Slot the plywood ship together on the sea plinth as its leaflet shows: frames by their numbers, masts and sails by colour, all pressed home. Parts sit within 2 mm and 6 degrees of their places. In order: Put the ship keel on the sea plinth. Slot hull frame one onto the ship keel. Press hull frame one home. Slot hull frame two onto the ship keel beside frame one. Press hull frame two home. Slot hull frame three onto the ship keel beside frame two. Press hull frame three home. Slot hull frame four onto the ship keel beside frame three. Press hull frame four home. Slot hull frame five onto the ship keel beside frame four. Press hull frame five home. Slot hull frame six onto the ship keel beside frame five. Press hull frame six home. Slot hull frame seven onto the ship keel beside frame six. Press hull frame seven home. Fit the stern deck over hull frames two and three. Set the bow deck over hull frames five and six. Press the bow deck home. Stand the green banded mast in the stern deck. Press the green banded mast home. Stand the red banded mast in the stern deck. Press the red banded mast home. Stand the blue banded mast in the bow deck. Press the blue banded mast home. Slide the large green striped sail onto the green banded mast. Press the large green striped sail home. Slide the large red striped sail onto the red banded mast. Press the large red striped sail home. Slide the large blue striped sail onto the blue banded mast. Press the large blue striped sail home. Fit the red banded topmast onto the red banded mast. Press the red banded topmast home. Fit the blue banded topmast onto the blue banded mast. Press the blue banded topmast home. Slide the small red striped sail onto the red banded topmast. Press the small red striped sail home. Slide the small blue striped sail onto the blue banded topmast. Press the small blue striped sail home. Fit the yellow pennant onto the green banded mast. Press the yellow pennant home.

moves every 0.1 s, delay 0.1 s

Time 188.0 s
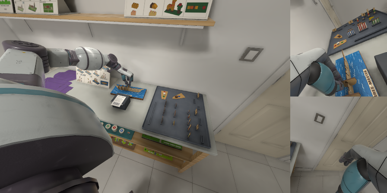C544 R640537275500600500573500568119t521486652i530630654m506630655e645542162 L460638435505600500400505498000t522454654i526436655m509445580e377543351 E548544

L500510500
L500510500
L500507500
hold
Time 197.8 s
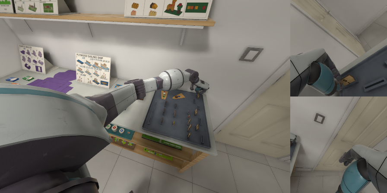C544 R640537275500600500573500568119t521486652i530630654m506630655e645542162 L621648419517595527402515509000t521451653i525432654m509446584e484594362 E548544

L500495499
L500491500
L500486501
L499483500
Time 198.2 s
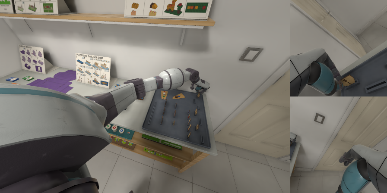C544 R640537275500600500573500568119t521486652i530630654m506630655e645542162 L621644419517595527402515509000t521451653i525432655m509445582e484593363 E548544

L497475499
L494466497t501496499i500504499e489485510
L487457495t501497499i500503499m500500501
L479453491m500500502
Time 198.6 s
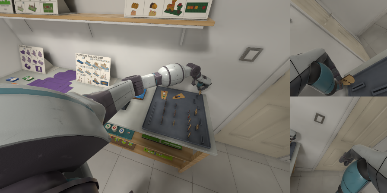C544 R640538275500600500573500568119t521486652i530630654m506630655e645542162 L618631417517595527402515509000t521451653i525432655m509445582e479588366 E548544

L470456487m500500503
L465459485t501496499i500504499
L461464483t501495499
L458468482500500501500i501506499m500500499e455487509
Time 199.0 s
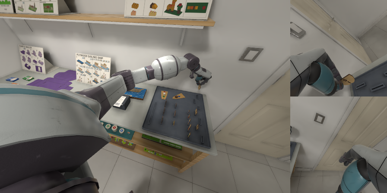C544 R640538276500600500573500568119t521486652i530630654m506630655e645542162 L605614411517594528402516509000t521451653i525432655m509445585e463583371 E548544

L455471482t501494498i501506498m500500498e453486507
L453473483499499501500m500500497e452487504
L451476486e451486502
L448481488e448484500
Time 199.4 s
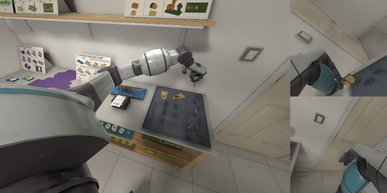C544 R640537275500600500573500568119t521486652i530630654m506630655e645542162 L586602404517594529401515508000t521451653i525432655m509445582e443578373 E548544

L446485493
L445488497
L443493501
L443496504
